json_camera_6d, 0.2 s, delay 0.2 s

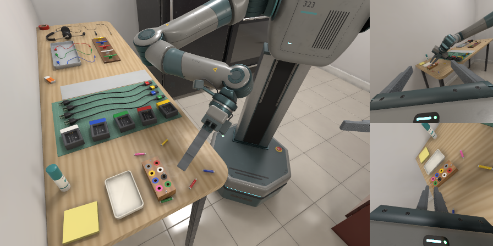R -3 108 516, -55 84 3, 10 3 99, 16. L 382 49 415, -99 -8 11, 13 -62 78, 128. Camera 514, 6 -72 -69
{"right": {"position": [-0.003, 0.108, 0.516], "rotation": [-0.830, -0.549, 0.099, 0.102, 0.026, 0.994], "gripper": 0.016}, "left": {"position": [0.382, 0.049, 0.415], "rotation": [-0.003, -0.783, -0.621, 0.133, -0.616, 0.776], "gripper": 0.128}}

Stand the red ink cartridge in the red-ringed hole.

{"right": {"position": [0.015, 0.108, 0.510], "rotation": [-0.492, -0.403, 0.772, 0.746, 0.263, 0.612], "gripper": 0.016}, "left": {"position": [0.382, 0.049, 0.415], "rotation": [-0.003, -0.785, -0.620, 0.132, -0.615, 0.777], "gripper": 0.128}}
